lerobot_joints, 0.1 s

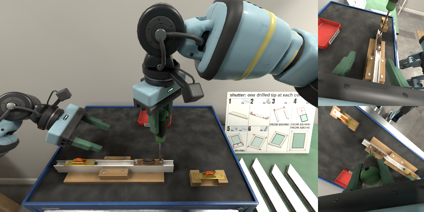R joints 116 14 -81 99 -73 100 -140, 373 -3 228, -1 0 -100, -74 67 1, 33. L joints 52 55 -31 115 -69 73 -46, 405 174 141, 1 -83 -56, -100 0 -2, 70. Torso joints 502. Base. Head 0 38. Camera 121 0 480, 79 0 -61, 0 -100 0
{"right_j1.pos": 116.4, "right_j2.pos": 13.9, "right_j3.pos": -80.8, "right_j4.pos": 99.2, "right_j5.pos": -72.7, "right_j6.pos": 100.0, "right_j7.pos": -139.9, "right_grip.pos": 30, "left_j1.pos": 51.8, "left_j2.pos": 54.9, "left_j3.pos": -31.0, "left_j4.pos": 114.7, "left_j5.pos": -69.4, "left_j6.pos": 73.1, "left_j7.pos": -46.3, "left_grip.pos": 63, "t1.pos": 501.9, "forward.pos": 0.0, "left.pos": 0.0, "turn_left.pos": 0.0, "pan.pos": 0.1, "tilt.pos": 37.9}

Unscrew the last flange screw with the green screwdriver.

{"right_j1.pos": 119.3, "right_j2.pos": 14.3, "right_j3.pos": -83.8, "right_j4.pos": 98.7, "right_j5.pos": -70.2, "right_j6.pos": 97.5, "right_j7.pos": -114.1, "right_grip.pos": 1, "left_j1.pos": 51.6, "left_j2.pos": 54.8, "left_j3.pos": -31.1, "left_j4.pos": 114.5, "left_j5.pos": -69.5, "left_j6.pos": 73.1, "left_j7.pos": -46.4, "left_grip.pos": 63, "t1.pos": 502.8, "forward.pos": 0.0, "left.pos": 0.0, "turn_left.pos": 0.0, "pan.pos": 0.0, "tilt.pos": 37.9}
